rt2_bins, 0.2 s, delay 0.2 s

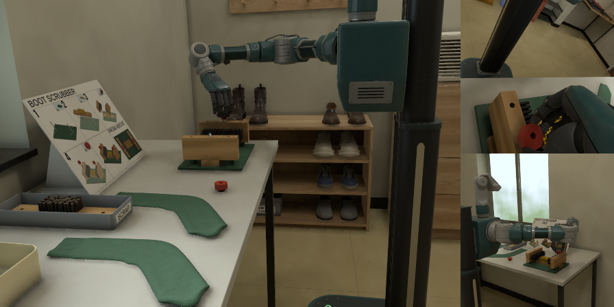R 490 -231 893, -3 0 -100, -73 68 2, 26, tips 15 25 124, 21 68 125, 4 64 125, -12 60 122, -28 62 109. Base. Camera 122 1235 1176, 22 -94 -27, -97 -22 -5

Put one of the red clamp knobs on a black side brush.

0 128 128 127 128 128 128 227 129 131 127 128 126 127 128 127 128 128 128 128 128 128 128 128 128 128
